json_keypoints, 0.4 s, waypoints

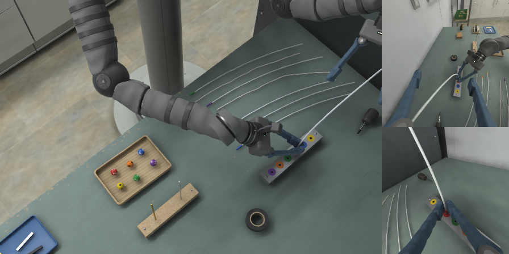R 700 92 59, 40 75 -53, 88 -47 -1, 4. L 702 211 289, 43 -68 -60, -90 -35 -26, 124. Camera 1053 -427 1332, -39 20 -90, 47 88 -1
{"right": {"points": [652.9, 2.1, 122.5, 689.8, 97.8, 59.1, 711.1, 86.4, 58.9]}, "left": {"points": [649.6, 292.2, 361.0, 636.7, 186.1, 270.7, 766.4, 236.1, 308.2]}}

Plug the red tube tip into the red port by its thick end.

{"right": {"points": [652.8, 2.3, 118.8, 691.6, 97.0, 55.4, 709.2, 87.5, 55.2]}}
